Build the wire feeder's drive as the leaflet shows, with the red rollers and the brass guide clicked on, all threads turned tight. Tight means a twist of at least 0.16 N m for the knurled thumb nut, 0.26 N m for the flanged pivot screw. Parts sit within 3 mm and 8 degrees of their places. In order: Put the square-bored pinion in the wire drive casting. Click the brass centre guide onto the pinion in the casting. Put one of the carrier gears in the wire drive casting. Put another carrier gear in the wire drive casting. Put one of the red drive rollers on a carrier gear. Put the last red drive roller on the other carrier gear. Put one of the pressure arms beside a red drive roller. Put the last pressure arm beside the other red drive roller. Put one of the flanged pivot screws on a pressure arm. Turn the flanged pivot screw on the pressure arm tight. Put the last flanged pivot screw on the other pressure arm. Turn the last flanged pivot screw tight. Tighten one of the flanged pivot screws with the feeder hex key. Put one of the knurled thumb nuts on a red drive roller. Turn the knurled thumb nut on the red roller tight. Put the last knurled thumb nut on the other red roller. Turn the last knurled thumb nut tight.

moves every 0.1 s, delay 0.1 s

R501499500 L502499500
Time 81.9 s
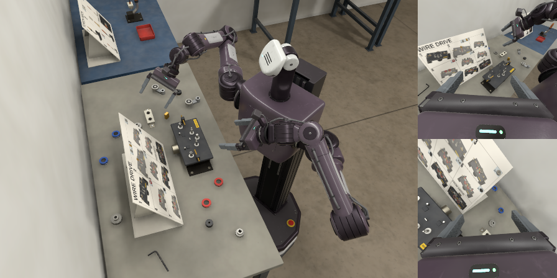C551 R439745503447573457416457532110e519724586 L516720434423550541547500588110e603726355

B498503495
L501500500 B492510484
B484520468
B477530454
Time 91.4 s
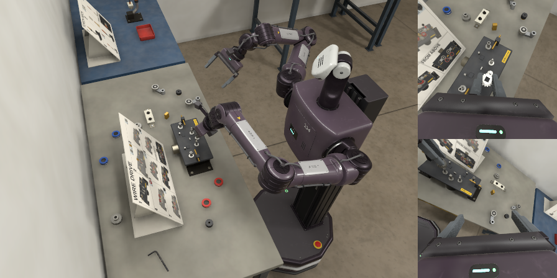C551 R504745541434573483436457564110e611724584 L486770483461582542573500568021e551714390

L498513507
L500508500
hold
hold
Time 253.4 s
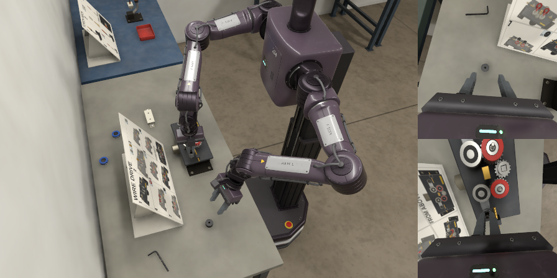C551 R479781462500600500600500507009e489684530 L505777394461590481456500590049e589680369

R500499501500553501500e501500497
R500499501499554500500e501501500
R500499501499554500500e500502498
R500499501500550500514
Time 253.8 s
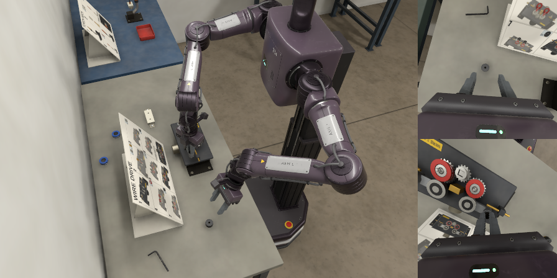C551 R479781462500600500573500431009e489684530 L505777394461590481456500590049e589679369

R500499501500531500500
R500499501499511500500
R501499502
hold
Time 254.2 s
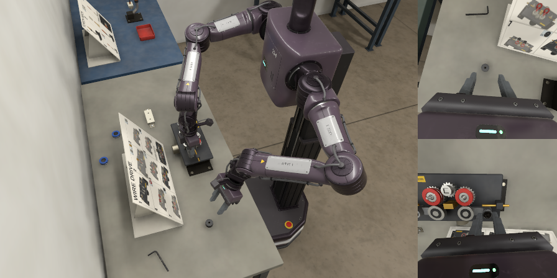C551 R479781462500600500541500409023e489686530 L505777394461590481456500590049e590680369

hold
hold
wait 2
R501499501500475501500e501491493
R501499501500450501500
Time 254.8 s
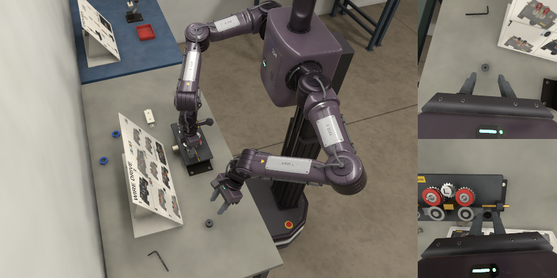C551 R479781462500600500542500409023e489686531 L505777394461590481456500590049e590680369

R501499501500443500500
R501500501500443500500e502482490
R501499501500443500500
R501499502500443500500
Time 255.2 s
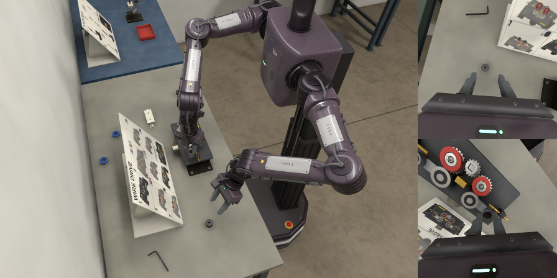C551 R479781462500600500595500468023e489679528 L505777394461590481456500590049e589679369

R501499502500442500500
R501499502500442500500
R501499502500443500500
R501499501500443500500e503496494
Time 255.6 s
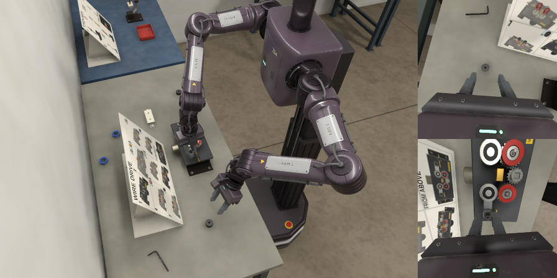C551 R479781462500600500584500554023e490672525 L505777394461590481456500590049e589679369

R501499501500443501500e501502498
R501500502500443501500e500503499
R500499502500443500500e500503499
R501499501500443500500e500502499
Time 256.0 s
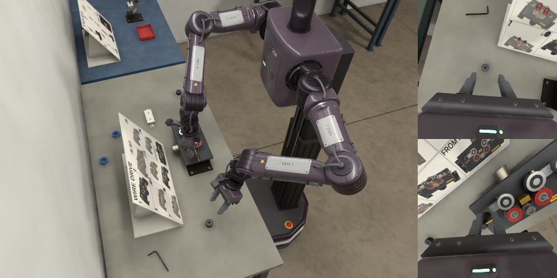C551 R479781462499600500512500599023e491670524 L505777394461590481456500590049e589680369

R501500501500442500500e501501497
R501499501500442500500e502500496
R501499501500443500500e502501496
R501499501500442500500e501500498
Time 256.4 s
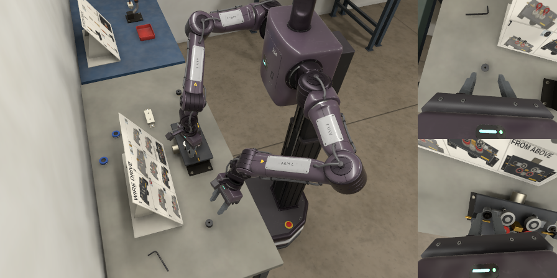C551 R479781462500600500431500572023e491670524 L505777394461590481456500590049e589680369

R501499502500442500500e500501499
R501499502500443500500e500503499
R500499501500443500500e500501499
R501500501500442500500e501500498
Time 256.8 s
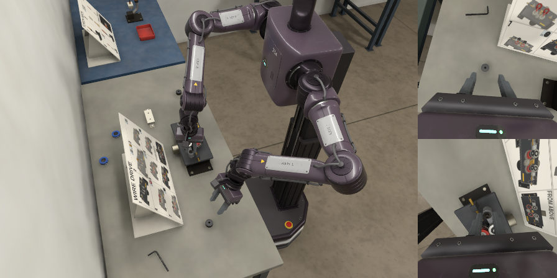C551 R479781462500600500400500492023e491670524 L505777394461590481456500590049e589679369

R501499501500442500500e501500498
R501499501500443500500
R501499501500443500500
R502499502500446500478
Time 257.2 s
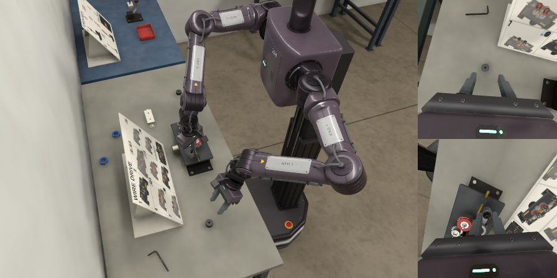C551 R479781462500600500443500418023e491668523 L505777394461590481456500590049e589680369

R501499502500467500500
hold
R501499502500499500500
R500499501
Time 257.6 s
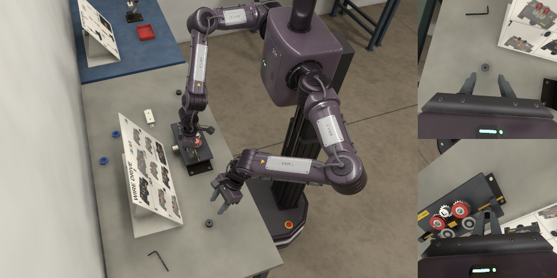C551 R479781462500600500491500400010e494664520 L506777394461590481456500590049e589680369

hold
hold
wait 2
R500499501500525501500
R500499501500549501500
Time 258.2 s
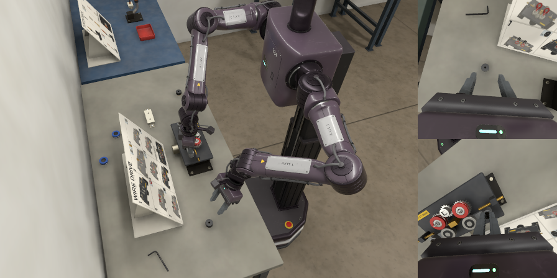C551 R479781462500600500491500400009e494664520 L506777394461590481456500590049e589680369

R500499501499557500500
R500499501499557500500
R500499501499558500500
R500499501499558500500
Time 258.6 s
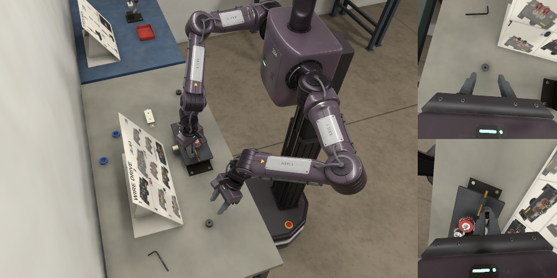C551 R479781462500600500421500438009e491671524 L505777394461590481456500590049e589680369

R500499501500557501500
R500499501500557501500
R500499501499558500500
R500499501499558500500
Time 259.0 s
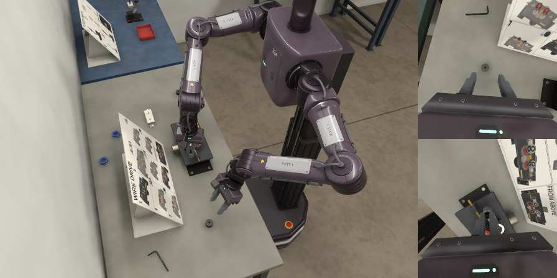C551 R479781462500600501402500522009e489679528 L506777394461590481456500590049e589680369

R500499501500557501500e501511500
R500500501500557501500e501502497
R500500501500557501500e502500499
R500500501500557501500e502500499
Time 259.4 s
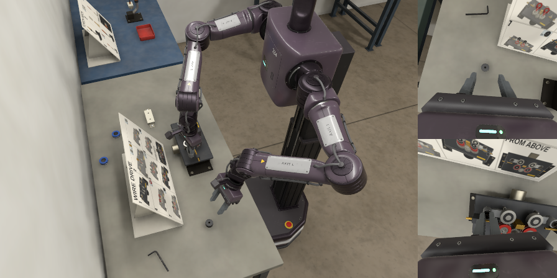C551 R479781462500600500455500590009e489684530 L506777394461590481456500590049e589680369

R500500501499558500500e500498496
R500500501499558500500e500500498
R501500501500557500500e501502498
R501500501500557500500e501501496
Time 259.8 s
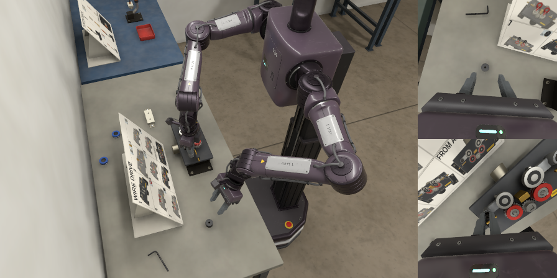C551 R479781462500600500541500591009e489684530 L506777394461590481456500590049e589680369

R501500501500557501500e501501497
R501500501500557501500e501501497
R500500501500557500500e501499496
R500500501499557500500
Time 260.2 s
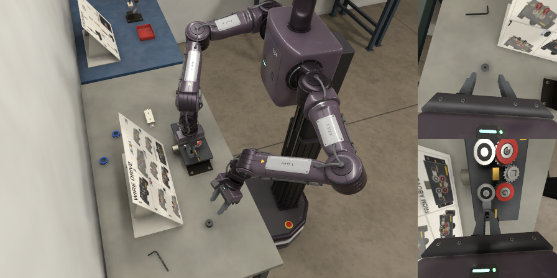C551 R479781462499600500597500526009e489684530 L506777394461590481456500590049e589680369

R500500501499558501500e501513503
R500500501499558500500e501507500
R500500501499557500500e501504499
R500500501500553500513
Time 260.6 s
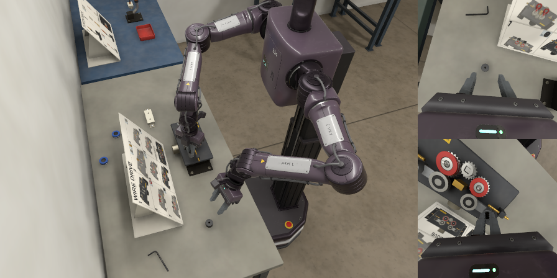C551 R480781462500600500581500442009e489687531 L505777394461590481456500590049e589679369

R500500501500533500500
R500500501500512501500
hold
R502499501
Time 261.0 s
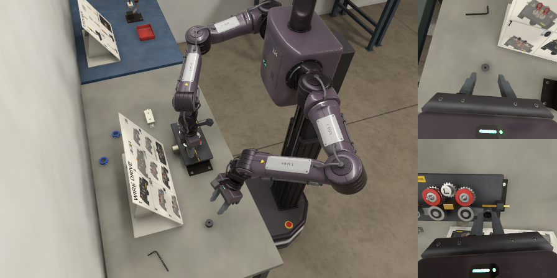C551 R479781462500600500541501409022e489690531 L505777394461590481456500590049e589679369

hold
hold
hold
hold
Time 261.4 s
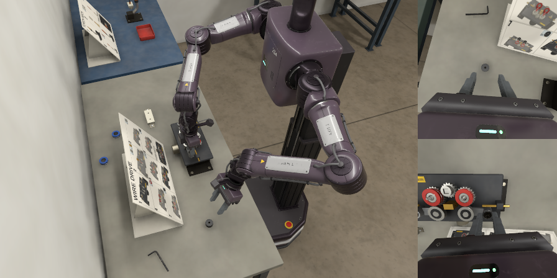C551 R479781462499600500541501409022e489690531 L505777394461590481456500590049e589679369

R501499501500475500500
R501499501500450500500e499483493
R501499501500443500500e500474491
R501499502500443499500
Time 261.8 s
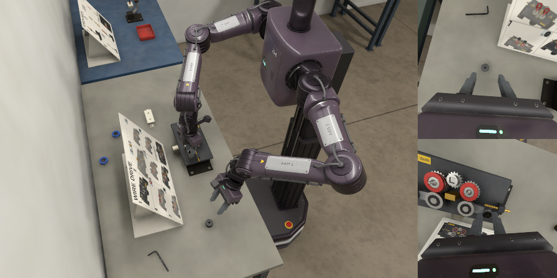C551 R479781462499600500572501431022e489686530 L505777394461590481456500590049e589680369

R501499502500443499500
R501500502500442500500
R501499501500442500500
R501499501500443500500e505484489
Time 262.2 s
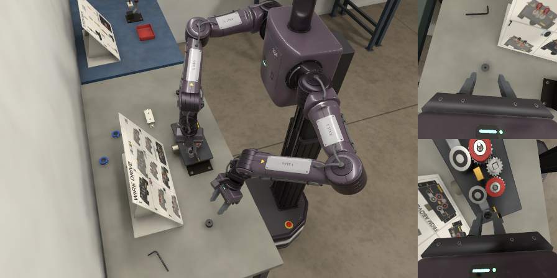C551 R479781462500600500599500512022e489678528 L506777394461590481456500590049e589680369

R501499501500443500500
R501499501500443500500
R501499502500443500500e502496496
R501499502500443500500e499502501
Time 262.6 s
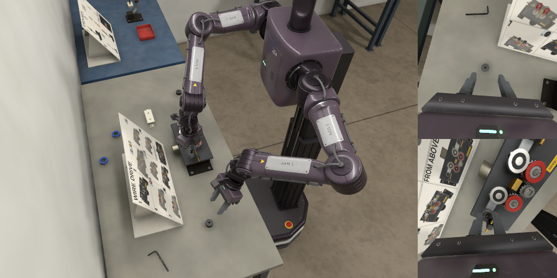C551 R479781462500600500554500584022e491670524 L505777394461590481456500590049e589680369

R501500502499442500500e501502498
R500499502500442500500e501499498
R501499501500443500500e500501499
R502499500500443500500e500502499
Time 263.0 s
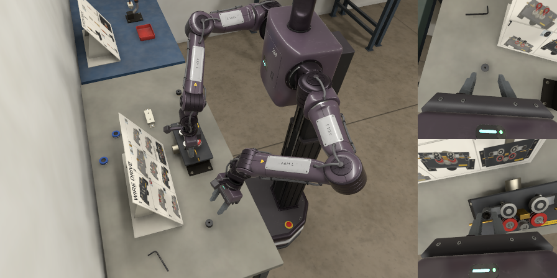C551 R479781462500600500469500595022e491670524 L505777394461590481456500590049e589680369

R501499501500442500500e500501499
R501499502500442500500e501501498
R500499502500443500500e501500498
R501500501500443500500e500502499
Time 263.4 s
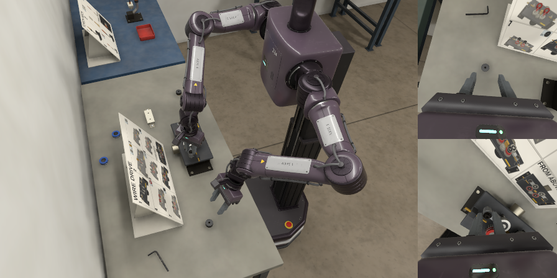C551 R479781462500600500407500536022e491670524 L505777394461590481456500590049e589680369

R501499501500443500500e500502499
R501499501500443500500e500503499
R501499501500442500500e500502499
R501500502500442500500e502499496
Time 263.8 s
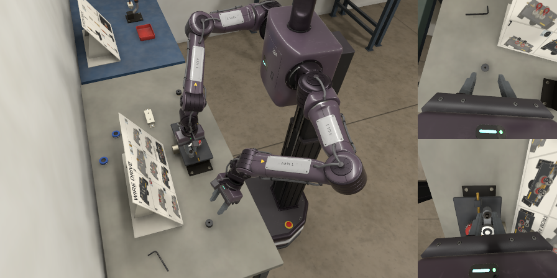C551 R479781462500600500413500451022e491670524 L505777394461590481456500590049e589680369

R500500502500443500500
R501499501500447500478
R501498501500467500500
R501499501500489500500
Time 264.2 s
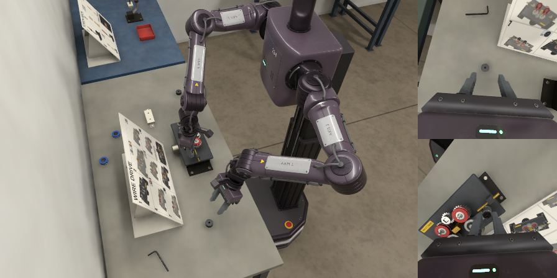C551 R479781462500600500480500402022e492666522 L505777394461590481456500590049e589680369

hold
hold
hold
hold
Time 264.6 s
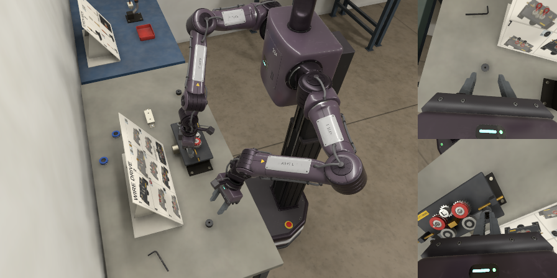C551 R479781462500600500490500400009e493666521 L505777394461590481456500590049e589680369

hold
hold
R501499501500524500500
R501499501500549500500
R501500501499557500500
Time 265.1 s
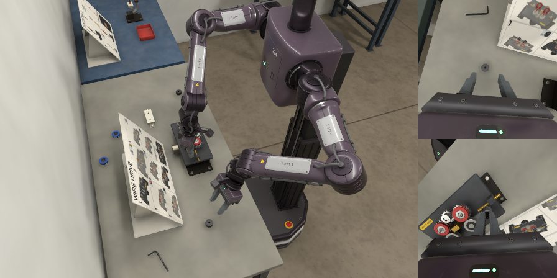C551 R479781462500600500465500406009e492667522 L505777394461590481456500590049e589680369

R501500501499558500500
R501500501500558500500
R501500501500557500500
R501500501499557500500
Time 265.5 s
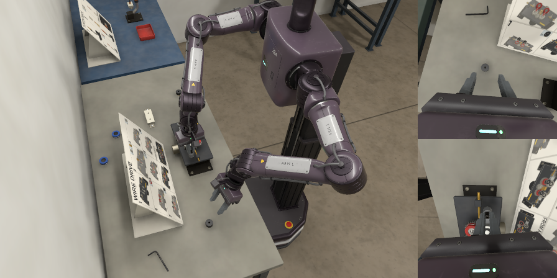C551 R479781462500600501405500468009e490675526 L505777394461590481456500590049e589680369

R500500501499557501500
R500500501500557501500
R500500501500558500500e501510500
R500500501499558500500
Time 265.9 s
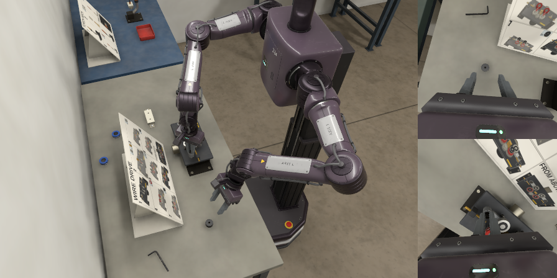C551 R480781462500600500415500553009e489683529 L506777394461590481456500590049e589680369

R500500501499557501500e500503498
R500500501500557501500e501498496
R500500501500557500500e501500496
R500500501500558500500e501500497
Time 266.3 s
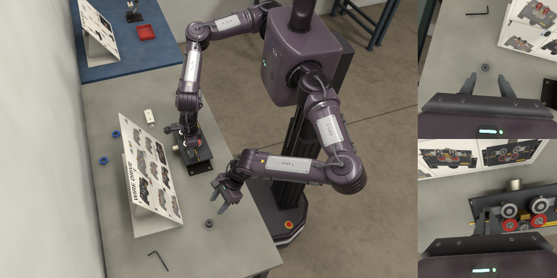C551 R480781462500600500487500599009e489684530 L506777394461590481456500590049e589680369

R500500501500558501500e501500497
R500500501500557501500e501500497
R500500502500557501500e501502498
R500500502500558500500e501500497
